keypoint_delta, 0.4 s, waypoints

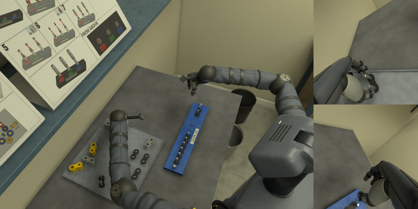R 183 892 924, 0 100 0, -23 0 97, 18, tips 15 24 125, 16 70 126, 6 44 74, -10 40 66, -21 39 59. L -154 1012 780, -1 100 0, 12 0 -99, 36, tips 15 -21 124, 24 -71 126, 6 -72 126, -10 -40 66, -22 -39 60. Base. Camera 1056, 1 74 68, 100 -1 0

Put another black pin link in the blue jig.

R500500500499500504501500496t500500500i500500500m500500500r500500500l501500499 L500500500498500517502500483t500495499i499503499m500504498r500500497l501500497 B500500500
